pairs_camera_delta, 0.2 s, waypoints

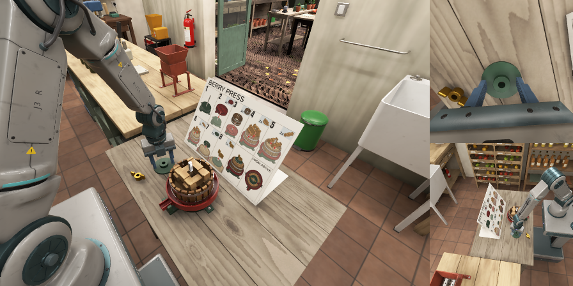R -201 77 749, 0 74 67, 92 -26 29, 57. Base. Camera 582, 0 -74 -67

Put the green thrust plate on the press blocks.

position x=+0 y=+0 z=+0 rotation rx=-0.4 ry=-0.3 rz=-0.2 grip=-34 | base forward=+0 left=+0 turn_left=+0.0
